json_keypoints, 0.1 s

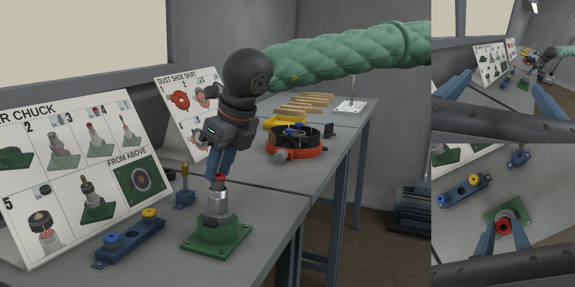R 547 -333 150, 32 -6 -95, -19 -98 0, 30. L 579 240 354, 42 -90 -14, -91 -42 3, 110. Base. Camera 169 312 429, 49 -82 -28, -86 -51 0
{"right": {"points": [508.5, -325.6, 263.4, 551.7, -308.5, 150.0, 542.1, -357.6, 150.0]}, "left": {"points": [528.8, 347.5, 370.2, 519.9, 212.1, 355.9, 637.5, 267.2, 351.4]}, "base": [0.0, 0.0, 0.000]}

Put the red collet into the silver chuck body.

{"right": {"points": [508.3, -326.2, 249.6, 548.6, -323.6, 136.2, 544.7, -343.6, 136.1]}, "left": {"points": [528.5, 347.5, 370.3, 519.6, 212.1, 356.0, 637.3, 267.2, 351.6]}}
